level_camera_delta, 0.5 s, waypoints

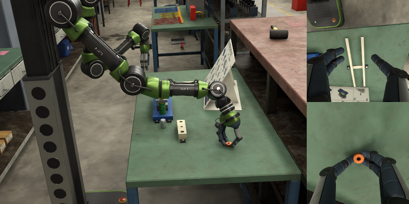R 271 805 1303, 0 100 0, -70 0 72, 16, tips 0 -17 145, 12 17 146, -12 15 146. L -86 681 2031, 0 100 0, 18 0 98, 65, tips 0 42 145, 12 -40 146, -12 -40 146. Base. Camera 822, -3 41 91, 100 6 0

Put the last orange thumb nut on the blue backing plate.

R473460538500486500485t500512495i500491496m500491497 L500500500500500500501t500500500i500500500m500500500 B500500500
